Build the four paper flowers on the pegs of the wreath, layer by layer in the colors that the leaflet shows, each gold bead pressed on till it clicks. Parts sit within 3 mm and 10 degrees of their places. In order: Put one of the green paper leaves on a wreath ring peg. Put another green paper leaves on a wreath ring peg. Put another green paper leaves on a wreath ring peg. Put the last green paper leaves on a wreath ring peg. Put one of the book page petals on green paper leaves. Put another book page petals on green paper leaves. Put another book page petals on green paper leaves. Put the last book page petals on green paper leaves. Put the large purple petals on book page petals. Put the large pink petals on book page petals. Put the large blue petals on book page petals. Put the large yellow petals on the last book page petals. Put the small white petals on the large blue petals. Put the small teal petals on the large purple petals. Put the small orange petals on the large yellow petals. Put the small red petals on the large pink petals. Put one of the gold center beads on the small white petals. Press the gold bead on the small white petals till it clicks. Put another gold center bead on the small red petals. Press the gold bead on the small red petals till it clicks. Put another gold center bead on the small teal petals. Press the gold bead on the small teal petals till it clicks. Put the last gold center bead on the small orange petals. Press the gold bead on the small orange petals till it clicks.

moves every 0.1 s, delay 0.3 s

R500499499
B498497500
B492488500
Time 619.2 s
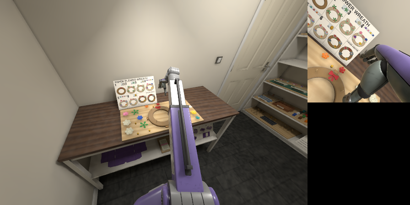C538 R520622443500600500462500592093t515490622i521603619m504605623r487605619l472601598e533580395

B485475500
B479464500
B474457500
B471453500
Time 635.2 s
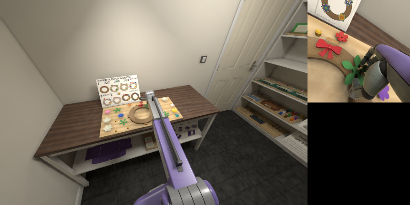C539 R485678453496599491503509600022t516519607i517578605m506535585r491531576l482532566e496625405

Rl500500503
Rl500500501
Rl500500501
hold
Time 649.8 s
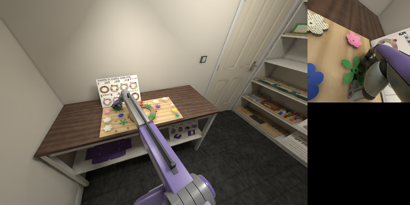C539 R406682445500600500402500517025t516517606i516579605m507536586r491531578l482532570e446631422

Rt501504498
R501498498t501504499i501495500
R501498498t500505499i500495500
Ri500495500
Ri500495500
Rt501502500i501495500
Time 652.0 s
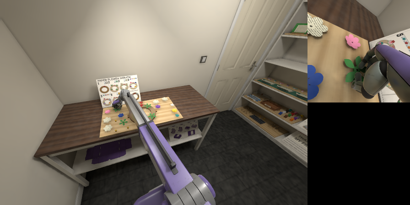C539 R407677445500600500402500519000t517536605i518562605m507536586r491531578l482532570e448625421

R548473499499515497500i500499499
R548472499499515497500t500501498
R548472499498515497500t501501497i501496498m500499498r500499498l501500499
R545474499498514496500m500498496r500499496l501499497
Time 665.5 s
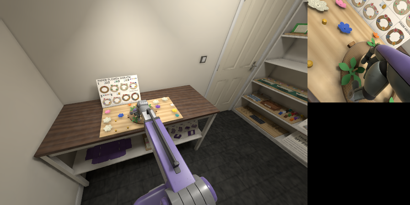C539 R460670408500599489448509585025t516517606i516579605m506536587r491531578l482532570e487619369

R501485500
hold
hold
hold
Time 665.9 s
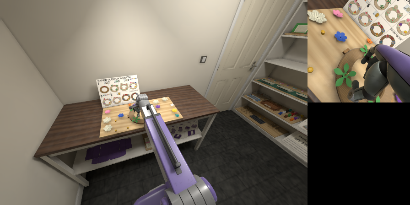C539 R460659408500599489448510585025t516517606i516579605m506536587r491531578l482532570e487610369

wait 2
Rt501498503i499503505
Rt502491510i499511512
Rt501482514i499519513
Rt499477512i500520508
Rt498482506
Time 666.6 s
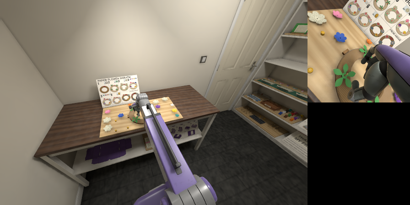C539 R460659408500599489448510585027t516516608i516581608m506536587r491531578l482532570e487610369

Ri501506500
Rt500496500
hold
R500499499t500502500i500499501
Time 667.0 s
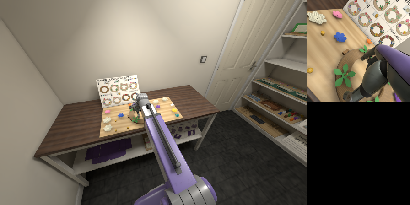C539 R460659408500599489448510585062t516493622i515603619m506537587r491531578l482532570e487610369

R495500498500499500500t499506500i500495502
R489502495500496500500t499509500i499493502
R479504492501492501500t499510500i499491503
R471505488502489501500t500511500i500490502
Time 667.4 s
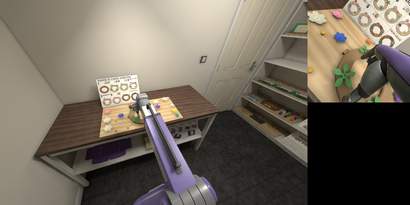C539 R460659408500599489448510585063t516492622i516603619m506537587r491531578l482532570e486610369

R462507485502486501500t500506500i500497501
R456508482502484501500t501510500i501491501m500499498r500500498l501500499
R453509481502482502500t500498500i500502500m501500500r500500499l501500501
R452509481503482502500t500500499i500499500m500500501
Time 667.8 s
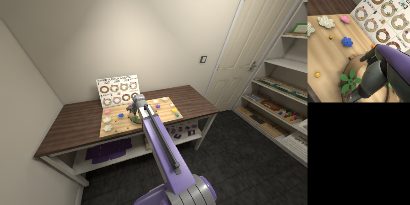C539 R450661404501600491438508578045t515504622i515592622m506537587r491531578l482532570e479612367

R452509481503482502500t499500500i499499501m500500501
R453509481502482502500
R453509481502482502500
R453509481502483502500t500501500
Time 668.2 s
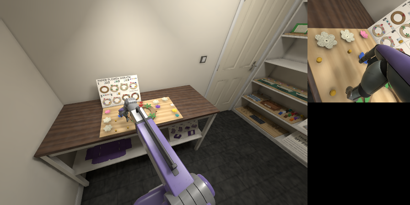C539 R431665397502600495420505560042t515506622i515591622m506536587r491532578l482532570e466616364

R458508483502485502500i500499500
R465507486502487502500
R475504490501490502500
R484502493501493501500
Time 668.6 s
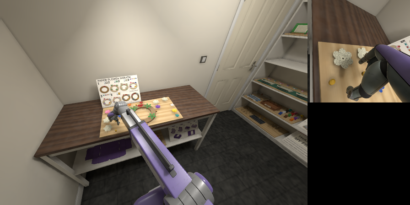C539 R411669390502600498408502539039t515508622i515588622m506536587r491532578l482532570e451620363

R493501496500497501500
hold
hold
hold
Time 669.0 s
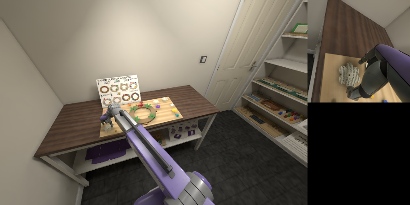C539 R401671386501600500404501527038t515508622i515587622m506536587r491532578l482532570e445621363

R501504500
R502510500500499500500
R502513500
R502512500
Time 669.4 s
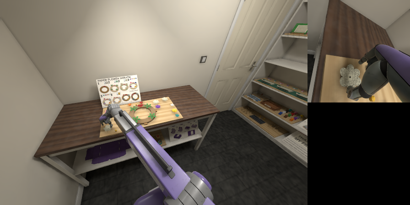C539 R401671386500600500404500527038t515508622i515587622m506536587r491532578l482532570e445622363

R501509500
R501506500
R501503500
hold
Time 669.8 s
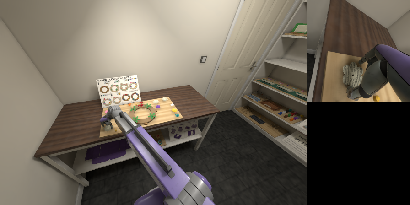C539 R401677386500600500404500526038t515508622i515587622m506536587r491532578l482532570e446627363

hold
hold
Rt500501500i500491501
Rt500503500i500490501
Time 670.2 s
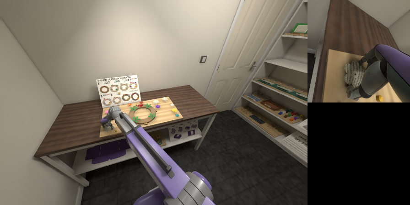C539 R401678386500600500404500526038t515508622i515587622m506536587r491532578l482532570e446627363

Ri500492500
Ri500499500
Rt501500500i500504500m500500499l500501500
Rm500500498r500499498l501500499
Rt500501500i500501500m500499498r500499497l501500498
Rm500499498
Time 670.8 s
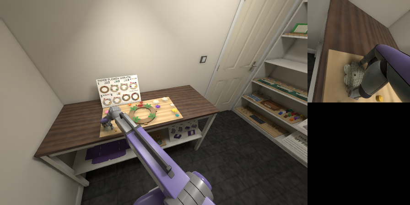C539 R401678386500600500404500526033t515510622i515579623m506536587r491532578l482532570e446627363

Rm500499498
Rt500503500i500501500m500501502r500500502l500501502
Rt500506500i500499500
hold
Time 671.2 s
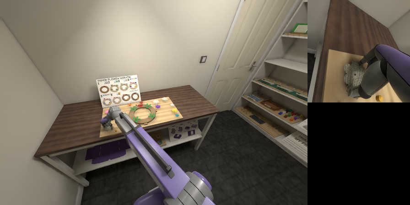C539 R401678386500600500404500526032t515511622i515581623m506535585r491531576l482532568e446627363

Rt500501500i500501500
Rm500499499r500500498l501500500
Rm500499498r500500497l501499499
Rt500501499i500499500m500499497
Rr500499497l500500499
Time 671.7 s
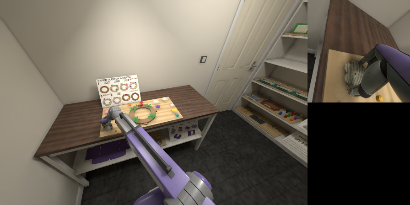C539 R401678386500600500404500526031t515513622i515583623m506536586r491531578l482532570e446627363

hold
Rt500502500i500499500
R501495499i500498500l501500500
R502489500
R507481502500502500500
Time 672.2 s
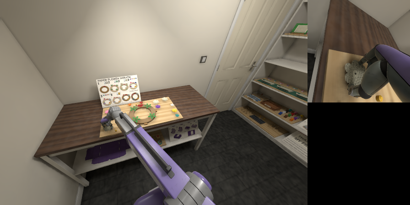C539 R401678386500600500404500526030t515514622i515583623m506535584r492530576l482532568e446627363

R516474505500505500500
R528471509500509500500
R540473514500513500500
R548477517500515500500
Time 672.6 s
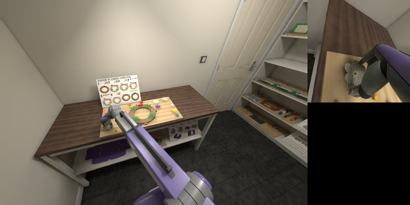C539 R404671387500600500404500529030t515514622i515583623m506535584r492530575l482532567e448622363

R552479518500516500500
R551479518500516500500
R551479519500517500500
R551478519500517499500
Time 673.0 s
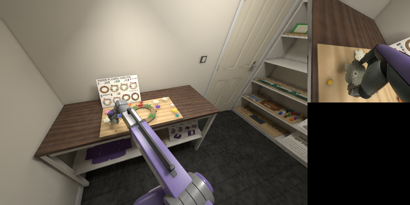C539 R422662393500600500412500548030t515514622i515583623m506535584r492530575l482532567e462614363

R551478518500517499500
R548480517500515499500
R544482516500514499500
R534486513500511499500
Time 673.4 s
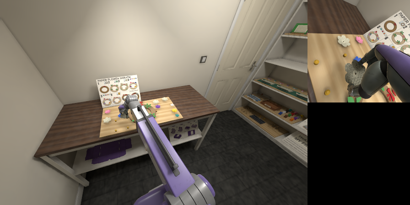C539 R442653401499600500426500567030t515514622i515583623m506535584r492530575l482532567e477607363

R525489509501509499500
R515493505
R507497502500502500500
hold
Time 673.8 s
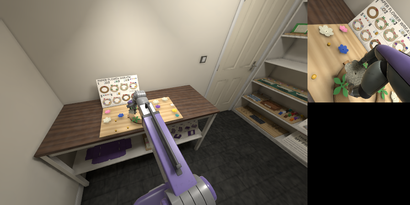C539 R456647406500600500438500578030t515514622i515583623m506535584r492530575l482532567e486602364

hold
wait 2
R501505499
R501512499
R501521499
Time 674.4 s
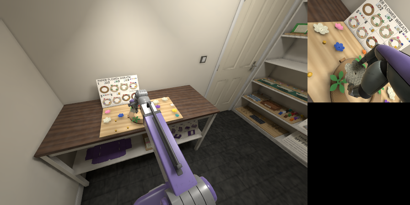C539 R458646407500600500439500579030t515514622i515583623m506535584r492530575l482532567e487602364

R501528500
R501533500501501500500
R501532500
R501523499
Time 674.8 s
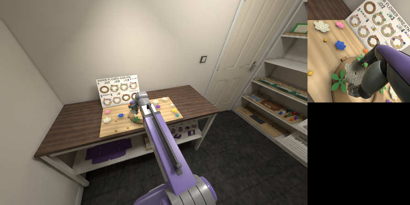C539 R458653407500600500439500579030t515514622i515583623m506535584r492530575l482532567e488608364

R501512499
R501505499
R501504500
R501504500
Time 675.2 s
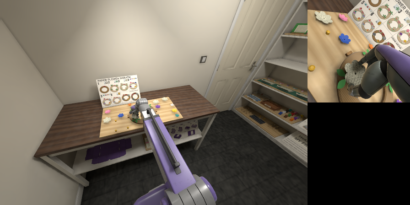C539 R458664407500600500440500580030t515514622i515583623m506535584r492530575l482532567e488617363

R501503500
hold
hold
hold
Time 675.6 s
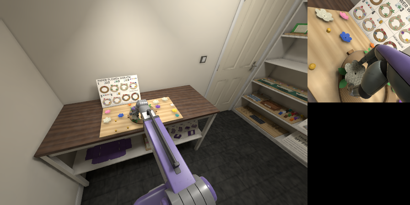C539 R458667407500600500440500580030t515514622i515583623m506535584r492530575l482532567e488618363

R500506500t500501500i500499500
R500512500t499500500i500501500r500500501
R501513499t500499500r500500501
R501509499i500501500r500500499
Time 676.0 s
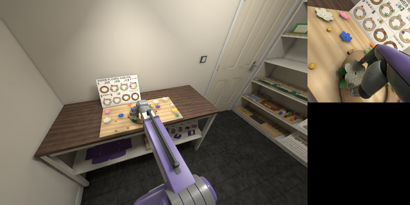C539 R458668407500600501440500580030t515514622i515583623m506535584r492530575l482532567e487619363

Rt500498500i500501500r500500499
Rt500497500i500502500
Rt500495500i500504500m500501502r500500501l500500502
Ri500502500r500501501l500501502
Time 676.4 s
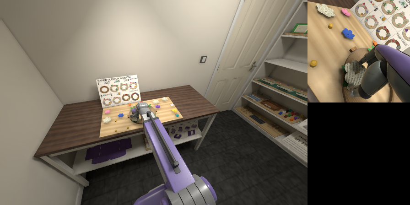C539 R458672407500600501440500580032t515513622i515584623m506535584r492530576l482532568e487622363

Rm500501502r500501501l500501502
R501497500m500500502r500501501l500501502
R501491500
R496485500500499500500m500500501
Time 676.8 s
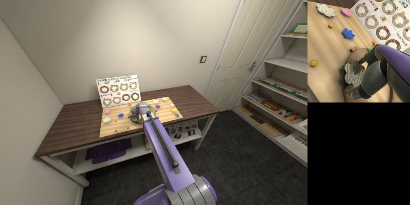C539 R458672407500600501440500580038t515508622i515587623m506536585r492531577l482532569e487622363

R487481500500498500500
R474484500500496500500
R462493500500494500500
R454500500500493500500
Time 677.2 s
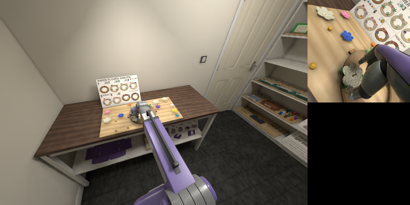C539 R455667407500600501439500579039t515508622i515587623m506536587r492532578l482532570e486618364

R450503501500492500500
R450504501500492501500
R450505501500492501500
R450505500500492501500
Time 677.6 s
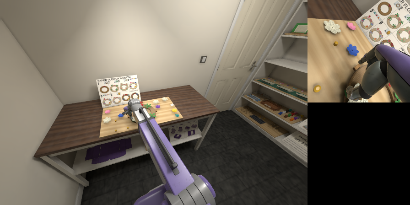C539 R438666407501600500432500573039t515508622i515587623m506536587r492532578l482532570e471617367

R450505500500492501500
R451505501500492501500
R451505501500492501500
R454504501500493501500
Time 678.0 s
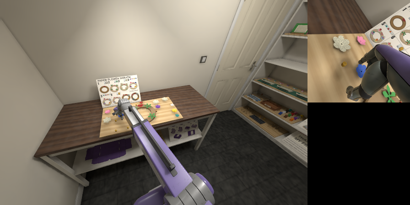C539 R417668408501600500424500565039t515508622i515587623m506536587r492532578l482532570e455619372

R461503500500494501500
R470502500500495501500
R480501500
R489500500500498501500
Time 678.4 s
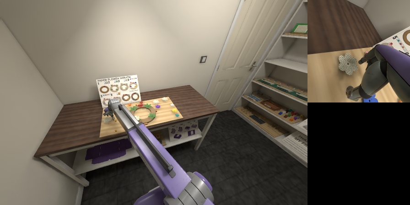C539 R398670408501600500418501557039t515508622i515587623m506536587r492532578l482532570e439621376

hold
R500499499
hold
hold
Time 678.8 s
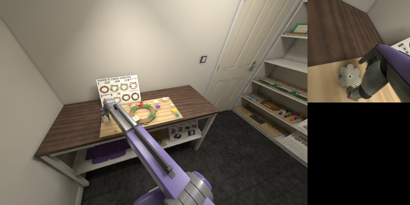C539 R392671408500600500416500554039t515508622i515587623m506536587r492532578l482532570e434621378

R501504500
R502510500
R502513500
R501512499
R501509499
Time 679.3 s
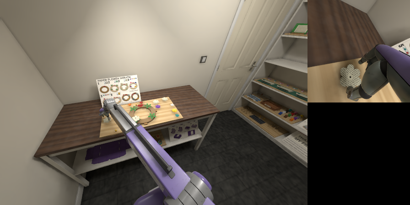C539 R392673408500600500416500554039t515508622i515587623m506536587r492532578l482532570e434623377

R501506499
R501502500
R501500500
hold
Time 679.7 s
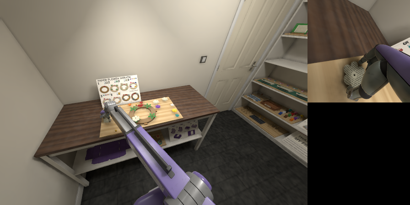C539 R392678408500600500416500554039t515508622i515587623m506536587r492532578l482532570e434627377

hold
Rt500503500i500496500
Rt500504500i500494500
Ri500496500
Ri500495500
Ri500493500
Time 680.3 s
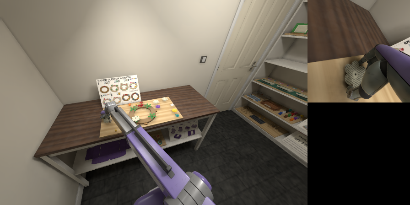C539 R392678408500600500416500554035t515510622i515583623m506536587r492532578l482532570e434628377

Rt500502500i499493500
Rt500501500i500497500m500500499r500499499
Rt500501500m500499498r500499498l501500499
Rr500499497
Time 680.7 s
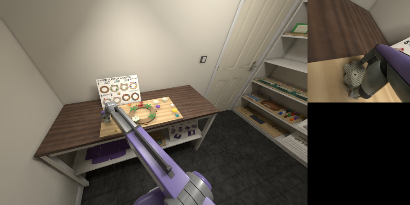C539 R392678408500600500416500554032t515511622i515578623m506536587r492532578l482532570e434628377

Rm500499498l501499498
hold
hold
R502493500
R503486500
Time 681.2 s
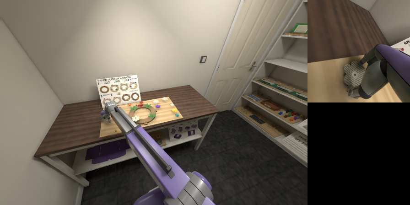C539 R392678408500600500416500554031t515511622i515579623m506535584r492531576l482532568e434628377

R508478504
R515473508500501500500
R527473516500503500500
R537477523500504500500
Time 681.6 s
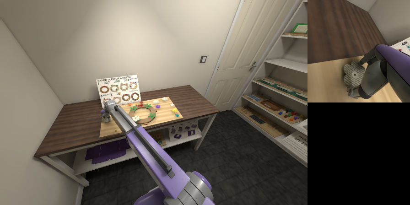C539 R393674409500600500416500554031t515511622i515579623m507535584r492531576l482531568e435624378

R542480527500504500500
R543481527500504500500
R543481526500504500500
R543480527500505500500
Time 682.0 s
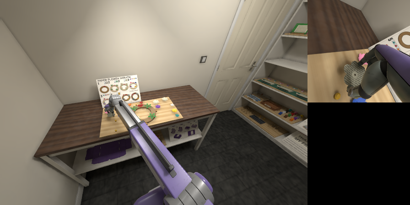C539 R406664417500600500418500558031t515511622i515579623m507535584r492531576l482531568e446616384

R543481527500505499500
R543481527500504499500
R543481526500504500500
R542482526500504500500
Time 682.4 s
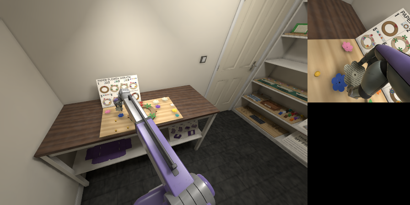C539 R423657428499600500422500563031t515511622i515579623m507535584r492531576l482531568e459609392

R538483523501504500500
R532485520501503499500
R524489514500503499500
R516493509
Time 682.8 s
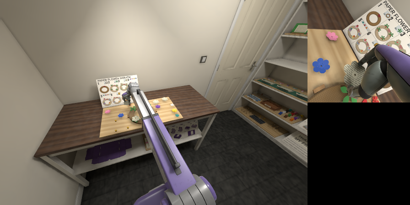C539 R439650439499600500426500567031t515511622i515579623m507535584r492531576l482531568e473603400

R508496504
hold
hold
hold
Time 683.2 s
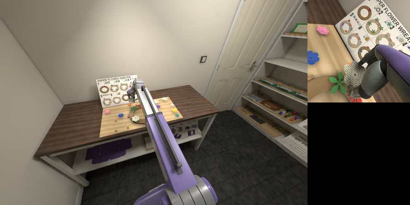C539 R446647443500600500427500569031t515511622i515579623m507535584r492531576l482531568e478601404

R501504499
R501511499
R501521500499501500500
R502528500
R502533500
R501532499499500501500
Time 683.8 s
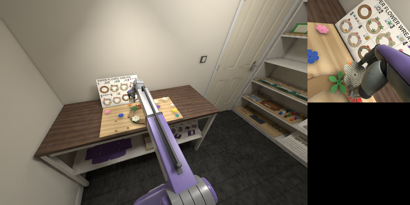C539 R446650444500600500428500569031t515511622i515579623m507535584r492531576l482531568e478604404

R501523499
R501512499
R501504499
R501503499
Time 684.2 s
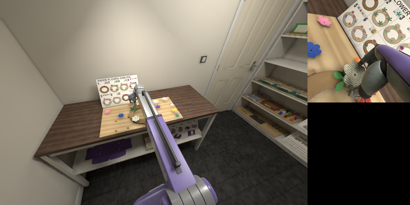C539 R447663444500600498428501569031t515511622i515579623m507535584r492531576l482531568e478615404

R501503499
R501503499
hold
R501500500
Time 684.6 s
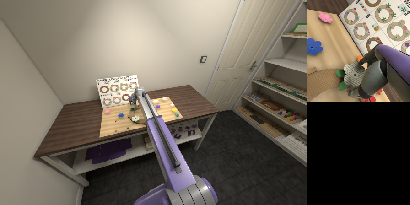C539 R447666444500600498428501569031t515511622i515579623m507535584r492531576l482531568e478617404

hold
hold
hold
R501505499t499500500i500499500
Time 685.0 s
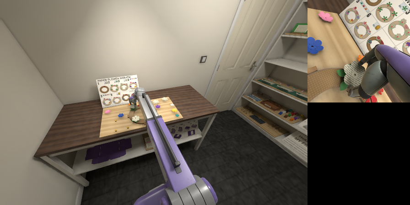C539 R447667444500600498428501569031t515511622i515579623m507535584r492531576l482531568e478618404

R501512499t499500500i500501500
R501513499t500499500
R501508499i500501500
R501503499t501498500i500501500
Ri500502500
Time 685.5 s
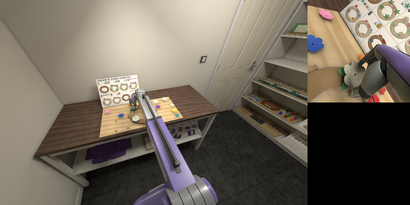C539 R447671444500600498428501569032t514510622i515580623m506535584r492531576l482531568e478621404

Rt500495500i500506500m500500501r500500501l500500501
Rt500497500i500507500m500501502l500501502
Rt500499500i500505500
Rt500502500r499501501l500501502
